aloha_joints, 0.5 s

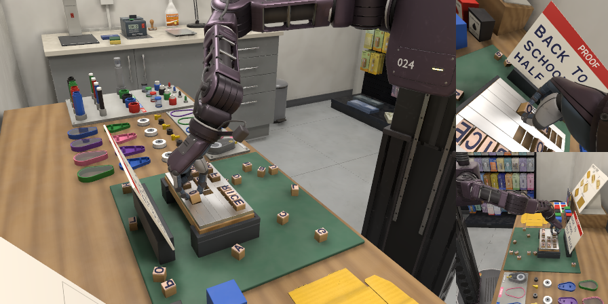R joints 87 46 -113 97 53 -58 81, 542 -204 92, -14 2 -99, 96 -23 -14, 8, tips 13 24 104, 14 52 105, 6 37 52, -9 35 47, -18 35 42. Torso joints 747. Base. Camera 867 297 491, -57 -68 -46, -77 64 0
[1.520, 0.799, -1.975, 1.686, 0.918, -1.005, 1.411, 0.10, 0.013, 0.024, 0.104, 0.014, 0.052, 0.105, 0.006, 0.037, 0.052, -0.009, 0.035, 0.047, -0.018, 0.035, 0.042, 0.747, 0.000, 0.000, 0.000]

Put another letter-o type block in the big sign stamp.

[1.535, 0.715, -2.060, 1.769, 0.694, -1.189, 1.605, 0.00, 0.015, 0.037, 0.100, 0.015, 0.042, 0.102, 0.005, 0.037, 0.052, -0.009, 0.035, 0.047, -0.018, 0.035, 0.042, 0.742, 0.000, 0.000, 0.000]
